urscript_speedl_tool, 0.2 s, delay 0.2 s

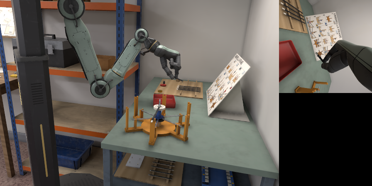R 186 289 1144, 25 85 -47, 95 -13 27, 0, tips 19 46 148, 22 66 150, 8 54 76, -13 52 67. Base. Camera 470, 1 32 95, 100 -3 0

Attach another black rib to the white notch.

speedl(in_tool([-0.181, -0.100, 0.069, 0.37, -0.04, 0.71]), a=5)
rq_move(255)
set_thumb([0.005, -0.001, -0.001])
set_index([0.000, 0.000, 0.000])
set_middle([0.000, 0.000, 0.000])
set_ring([0.000, 0.000, 0.000])
set_base([0.000, 0.000, 0.00])
